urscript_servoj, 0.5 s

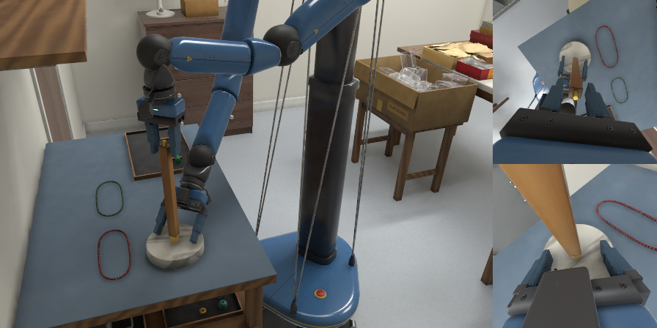R joints -20 26 32 -2 -6 2, 663 -4 46, 75 27 -61, 34 -94 0, 94. L joints -20 53 49 0 -102 -140, 670 0 304, 0 0 -100, 34 -94 0, 42. Torso joints 845. Base. Camera 1244 710 777, -67 -55 -50, -63 78 0
servoj([-0.3497, 0.4540, 0.5647, -0.0298, -0.0992, 0.0326]) # right
rq_move(0) # right
servoj([-0.3501, 0.9201, 0.8543, 0.0013, -1.7758, -2.4448]) # left
rq_move(140) # left
set_torso([0.845])
set_base([0.000, 0.000, 0.0000])

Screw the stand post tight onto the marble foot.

servoj([-0.3489, 0.4691, 0.5251, -0.0184, -0.0904, 0.0230]) # right
servoj([-0.3491, 0.9247, 0.8473, 0.0001, -1.7718, -1.6033]) # left
set_base([0.000, 0.000, -0.0001])
